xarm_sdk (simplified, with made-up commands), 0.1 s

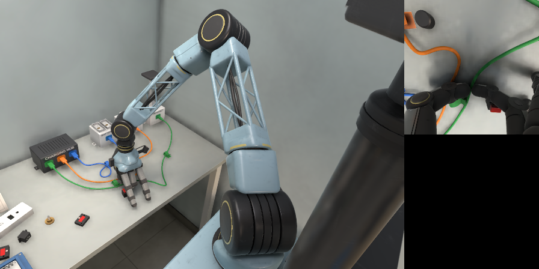R 622 -108 5, -4 6 -100, -98 21 5, 1, tips 0 -15 158, 30 116 164, 0 10 161, -30 114 166. Base. Camera -38 425 879, 43 -69 -58, -79 -60 12
arm.set_servo_cartesian([621.8, -108.1, 5.4, 177.2, 2.8, -102.0])
arm.set_gripper_position(5)
arm.move_thumb(0.0, -14.7, 158.5)
arm.move_index(30.3, 116.4, 163.5)
arm.move_middle(0.0, 9.5, 160.9)
arm.move_ring(-30.3, 114.4, 165.6)
base.move(0.0, 0.0, 0.0)

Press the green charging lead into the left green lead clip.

arm.set_servo_cartesian([635.3, -108.1, 6.4, 174.6, 7.1, -96.8])
arm.set_gripper_position(3)
arm.move_thumb(0.0, -12.5, 157.1)
arm.move_index(30.3, 116.4, 163.8)
arm.move_middle(0.0, 5.7, 159.4)
arm.move_ring(-30.3, 119.6, 161.0)
base.move(-0.1, 0.0, 0.0)
